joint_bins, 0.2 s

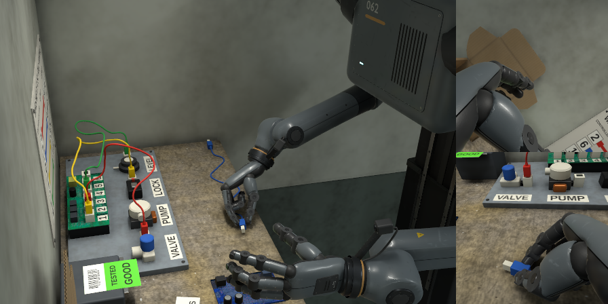R joints -46 13 -14 123 27 -34 26, 318 -192 15, 12 60 -79, 94 -33 -10, 0, tips 24 35 124, 25 59 125, 6 44 67, -13 40 59. L joints -30 30 -26 119 20 16 84, 446 138 218, 47 -88 8, -88 -47 -4, 96, tips 17 13 122, 29 -106 123, 6 -107 125, -18 -107 121. Torso joints 791. Base. Camera 788 773 788, -36 -80 -49, -92 40 2

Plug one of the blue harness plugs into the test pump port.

128 128 128 128 128 128 128 2 128 128 128 128 128 128 128 128 128 128 128 128 128 128 128 128 128 128 128 255 128 128 128 128 128 128 128 128 128 128 128 128 128 128 128 128
